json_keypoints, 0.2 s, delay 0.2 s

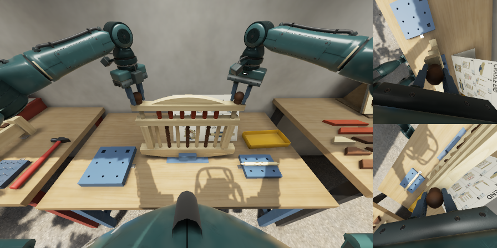R 548 -205 384, 0 0 -100, 55 83 0, 35. L 545 196 383, 0 0 -100, 86 -51 0, 35. Base. Head 0 42. Camera 113 0 638, 75 0 -66, 0 -100 0
{"right": {"points": [548.4, -204.8, 504.5, 533.4, -227.6, 384.5, 563.5, -182.0, 384.5]}, "left": {"points": [545.4, 195.9, 503.5, 568.4, 181.8, 383.4, 521.3, 209.5, 383.5]}, "base": [0.0, 0.0, 0.000], "head": [0.004, 0.728]}

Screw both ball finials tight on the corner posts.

{"right": {"points": [548.3, -205.0, 503.5, 538.5, -205.6, 383.5, 558.4, -204.0, 383.5]}, "left": {"points": [544.6, 194.4, 502.4, 546.6, 184.7, 382.4, 544.0, 204.5, 382.4]}}
